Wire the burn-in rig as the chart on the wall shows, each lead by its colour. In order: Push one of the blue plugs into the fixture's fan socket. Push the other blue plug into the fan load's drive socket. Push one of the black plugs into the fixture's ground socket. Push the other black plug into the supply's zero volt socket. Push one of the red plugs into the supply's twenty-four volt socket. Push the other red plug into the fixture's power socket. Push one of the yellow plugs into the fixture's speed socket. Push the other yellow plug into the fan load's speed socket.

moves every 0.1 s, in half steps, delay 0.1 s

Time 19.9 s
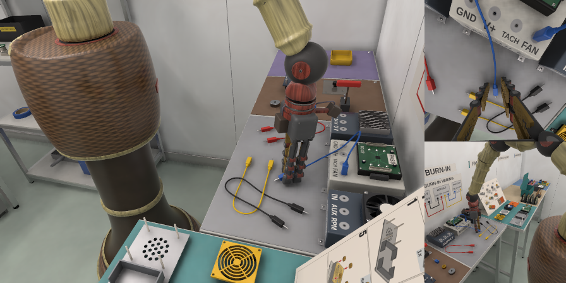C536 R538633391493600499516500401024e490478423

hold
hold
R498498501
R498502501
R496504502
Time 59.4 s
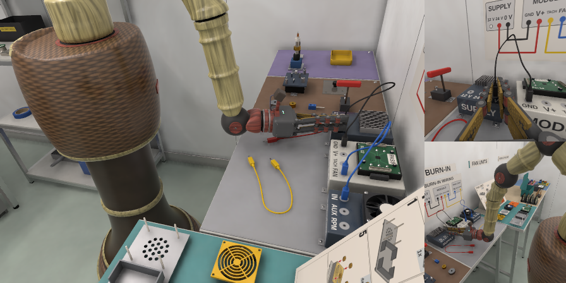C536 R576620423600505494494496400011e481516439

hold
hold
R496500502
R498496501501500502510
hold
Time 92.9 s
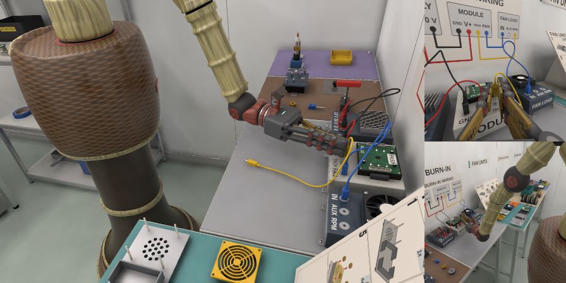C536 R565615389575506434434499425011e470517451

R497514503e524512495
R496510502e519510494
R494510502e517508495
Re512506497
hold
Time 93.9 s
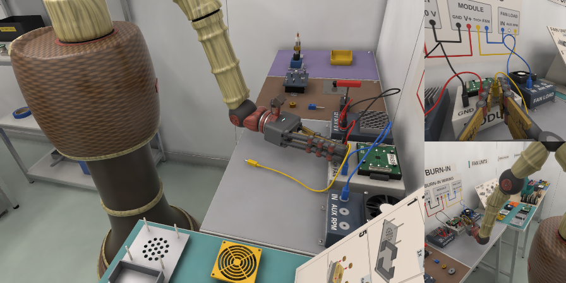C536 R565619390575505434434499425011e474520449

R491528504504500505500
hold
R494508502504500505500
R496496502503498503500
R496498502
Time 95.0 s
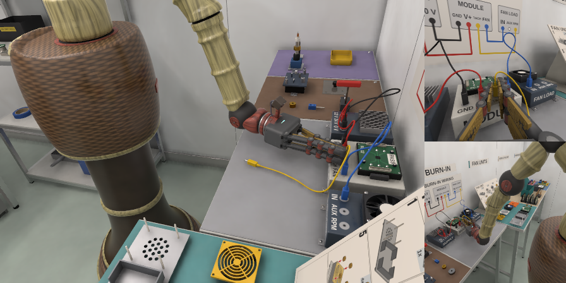C536 R565620390576505435435499424011e474520449

hold
hold
hold
hold
hold
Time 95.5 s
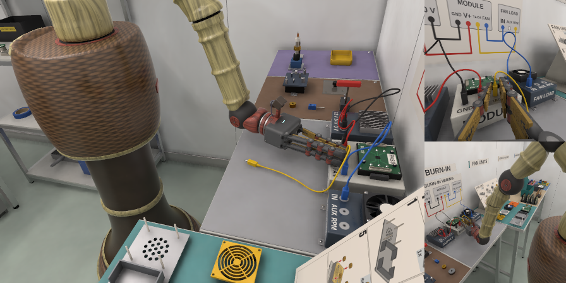C536 R565620389575506435435499424021e474520449

hold
hold
R489494511501500502500
R478492520502500506500
R458488535504498514500
R442480548503498523500
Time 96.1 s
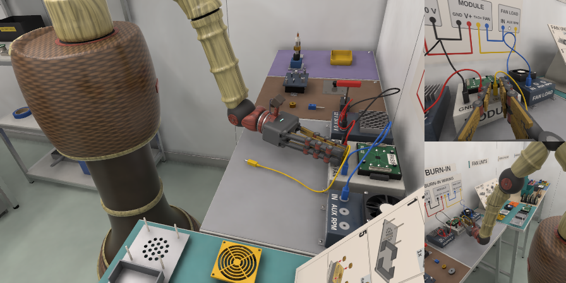C536 R563620392575509435435498424021e473515451

R429470558491510541500
R425460559479522559508
R436460548474532569500
R450464536478538572500
R460470523490542569500
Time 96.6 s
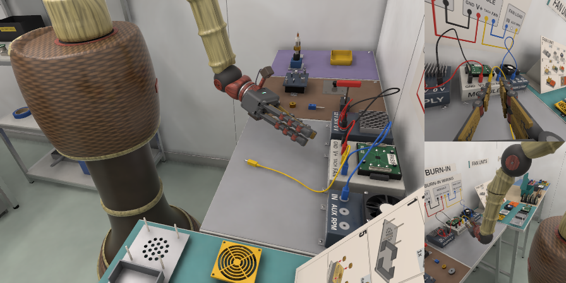C536 R546612405556530423433460437023e474492465

R462474518505542565500
R462476512526542558500
R460478508541540552500
R460478502556536542500
R458484498568532533500
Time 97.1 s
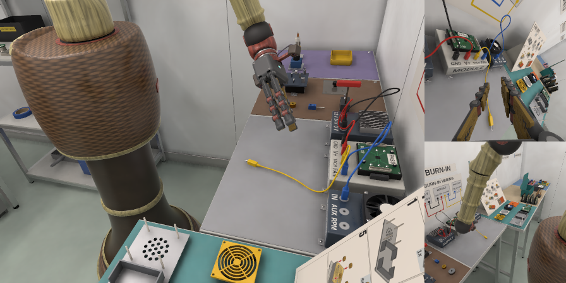C536 R537607408506560420443437448029e481471467

R459486495574528521500
R456490494578524511500
R454496493575520499500
R451502492569516489500
R449510493560516484500
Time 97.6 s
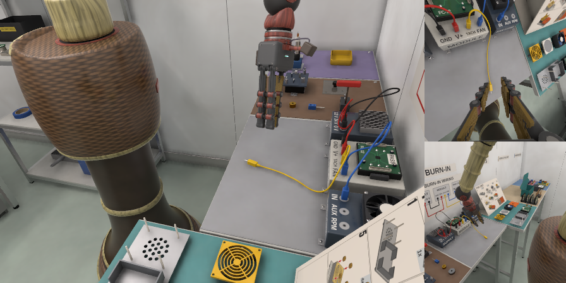C536 R526605407486595471436469429029e476454446

R450518495553516482500
R460522497538512487500
R476524499520508492500
R490516502
R495508504
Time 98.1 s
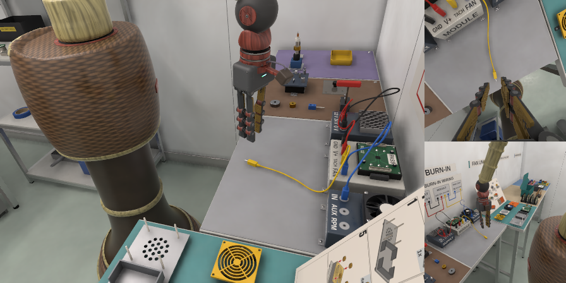C536 R517611406496600505428500431029e471454433

R499498503500500500500
R496496502
hold
hold
R500502500
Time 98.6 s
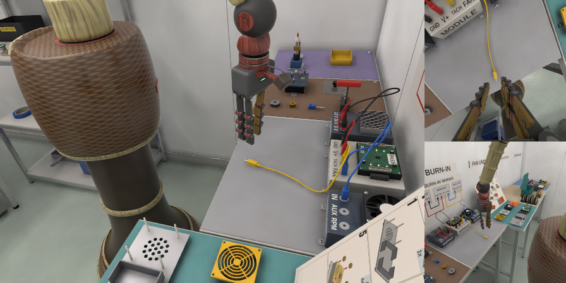C536 R516611406496600505428500431029e471454433

R507534495500498500500
R512568488
R511582489500496500500
R510570492
R502550499
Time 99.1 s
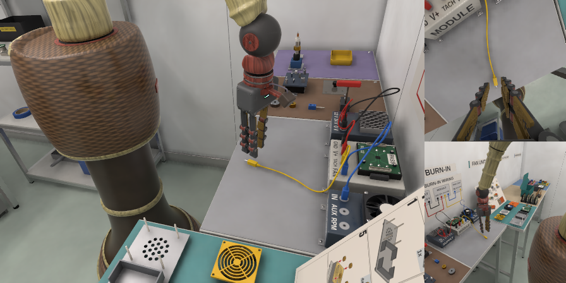C536 R519625404495600505429500429029e478466428

R495534504
R495522504
R495518504
R498512501
R498508501500500500471
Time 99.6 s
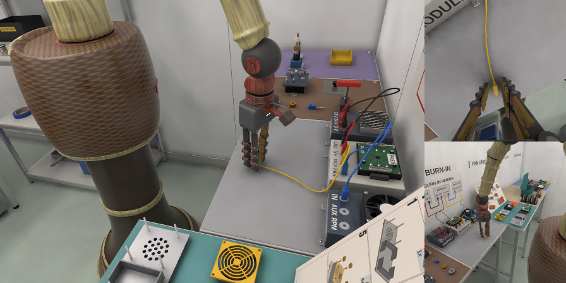C536 R519633404496600505429500429029e480472427

hold
hold
hold
hold
hold
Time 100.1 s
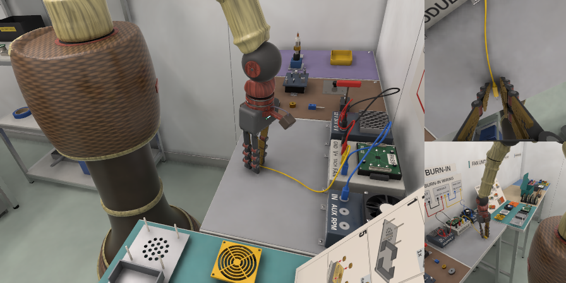C536 R519634404496600505429500429016e480472427

hold
hold
hold
hold
R498484501
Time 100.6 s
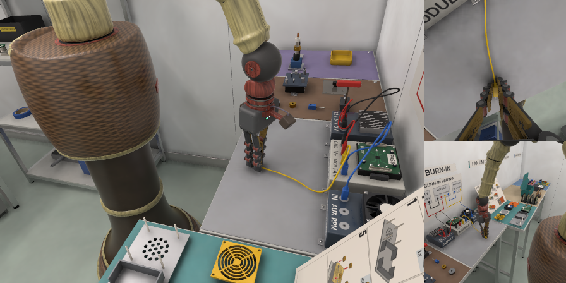C536 R519634404496600505429500429011e480472427

R497468499497500499500
R502440490496500495500
R508420482492500497500
R521406463478500505500
R529408449463500515500
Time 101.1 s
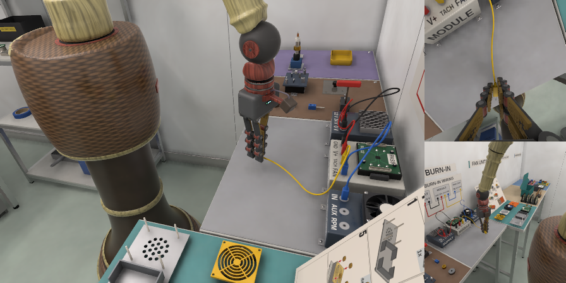C536 R521620400497600498429496429011e476461430

R536424442448498521500
R538442441438498523500e544512555
R535458444429496516500
R535466444421494509500
R531474444416490496500
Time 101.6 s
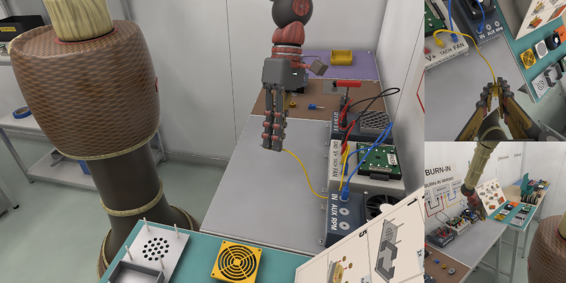C536 R530606385483584449434452442011e483463444

R530478442416484485500
R529484440422478469500
R529488438434472456500
R529494434449466441500
R529498429465462430500
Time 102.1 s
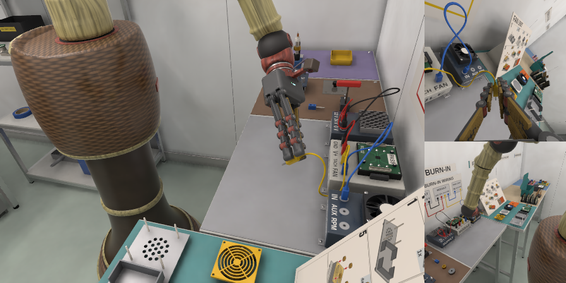C536 R538602369513541410426443464011e482482448

R533508423482460419500
R538514419496460411500
R540528423504464420500
R540540436502474441500
R535542455499486466500
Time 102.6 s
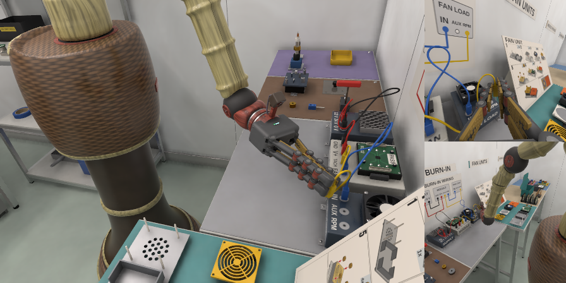C536 R548608349555511417417493444011e472505431

R523534477499494483500
R510520494500498494500
Re498526501
hold
hold
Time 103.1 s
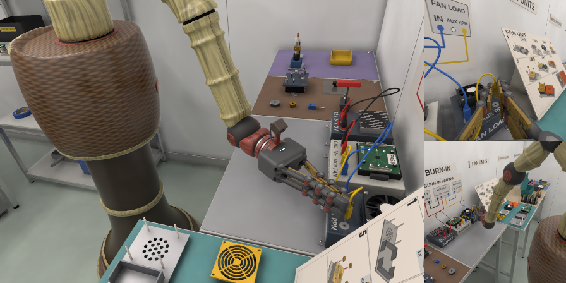C536 R551613346558506419418499442011e472515429

hold
hold
hold
R499496503
hold
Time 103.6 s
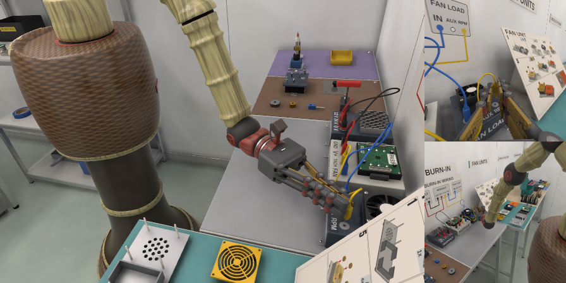C536 R551613346558506419418499442011e472515429

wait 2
R499504503
R500512504
R500516504
R501512502
R496510502
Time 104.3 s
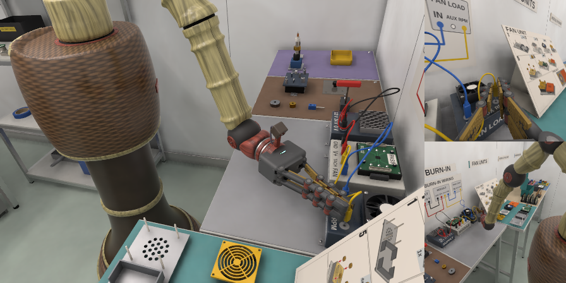C536 R552616346558506419418499442011e472519429

R494510502
hold
hold
hold
hold
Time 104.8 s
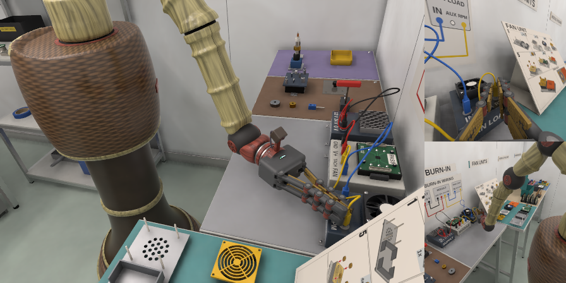C536 R551618346558506419418499442011e473520429

R497504503
R497512503
R495522504503498501500
R493530505505498502500
R493530505
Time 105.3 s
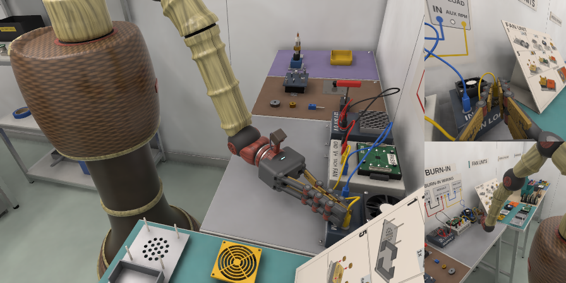C536 R551620346558505419419499442011e473523428

hold
R495510504503500503500
R499498503503500503500
R497502503
R495508504
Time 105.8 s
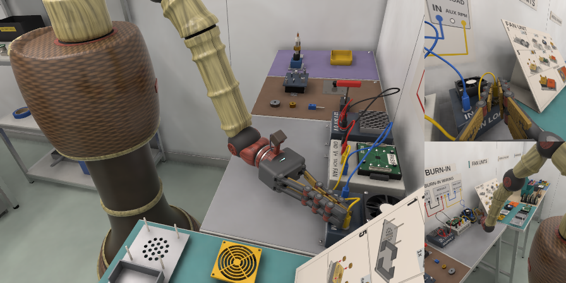C536 R551620346558506419419499442011e473522428

R495510504
hold
hold
R499504503
R501498502503500501510
hold
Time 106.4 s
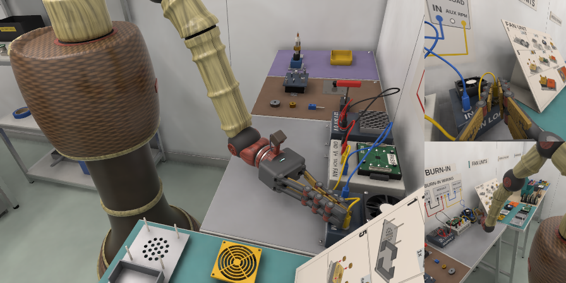C536 R551620346558505419419499442011e473523428

hold
hold
hold
hold
R501498502500498500500
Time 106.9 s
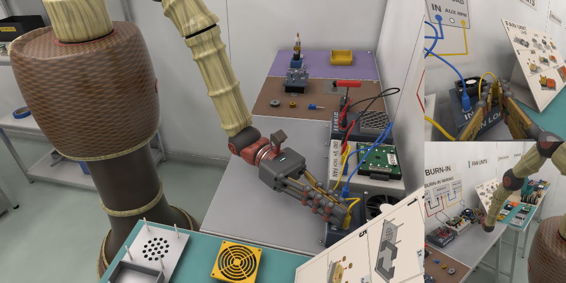C536 R552620346558506418418499442013e473522428

hold
R496492502
hold
hold
R492496508
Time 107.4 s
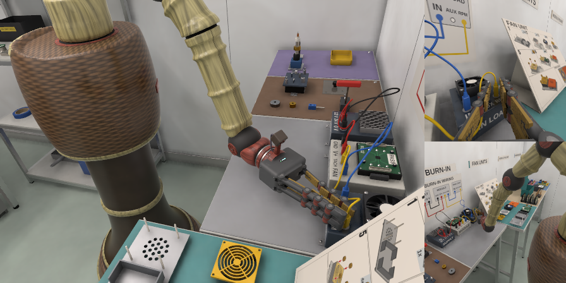C536 R552620346558506419419499442021e473522428

R486496519
R473492535
R464486549500500500540
R451478566500500500540
R446468574500500500540
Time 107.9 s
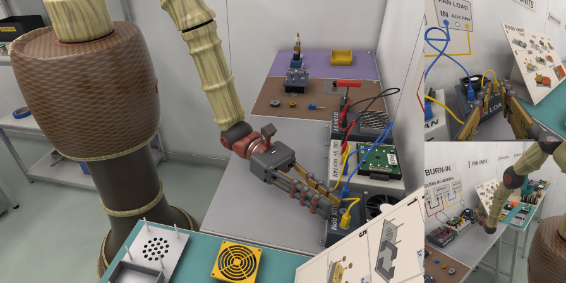C536 R545618355558506419419499441021e471517432

R446454572499502498540
R452444567497500499540
R461440553497500499540
R471444540500500500540
R482454525499502498540
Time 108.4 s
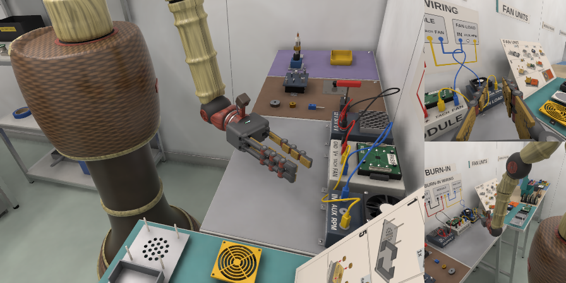C536 R534606371558506419419499441044e468501440

R488470514499502498540
R494486507498500501540
R497490503498500501540
R496496502500500500540
R497496503499500498540
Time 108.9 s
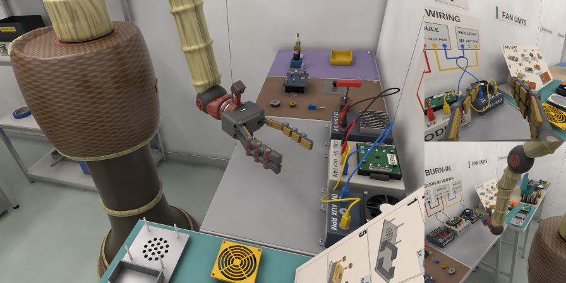C536 R533603372558506419419498442089e467498442

R496496502499500498540
R497496503500500500535
R498496501
hold
hold
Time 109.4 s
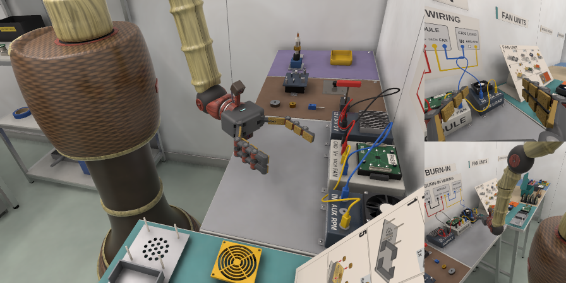C536 R533603372558506419419499442131e467498442

hold
Re525500492
hold
hold
hold
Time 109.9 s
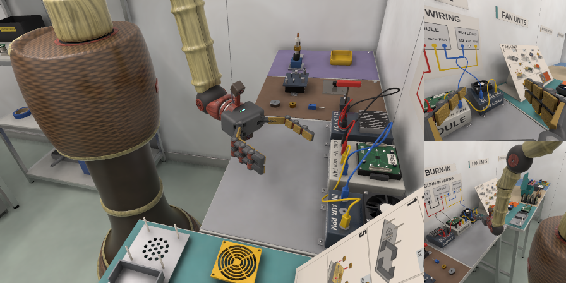C536 R533603372558506419419499442132e468498441

hold
hold
hold
hold
hold
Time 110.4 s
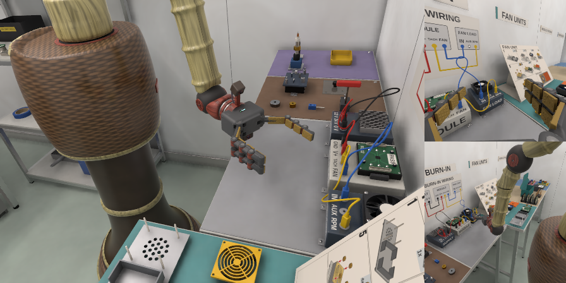C536 R533603372558506419419499442132e468498441

hold
hold
hold
hold
hold
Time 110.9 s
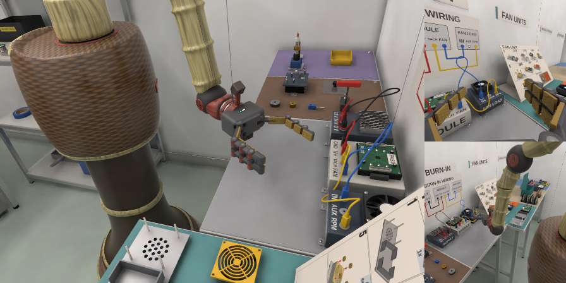C536 R533603372558506419419499442132e468498441

done
